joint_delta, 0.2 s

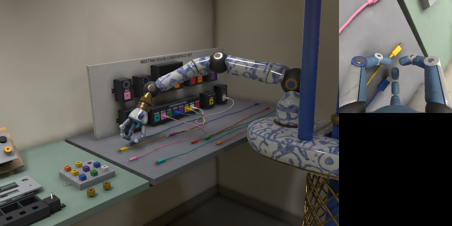R joints -10 74 52 60 -30 39 18, 586 470 39, 6 57 -82, 90 32 29, 20, tips 0 -18 133, 15 9 133, -16 8 132. Torso joints 513. Base. Camera -556 1262 526, 71 -65 -26, -69 -73 -5

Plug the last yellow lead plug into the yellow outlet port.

R496511507482500515480501t500501500i500500500m500500500
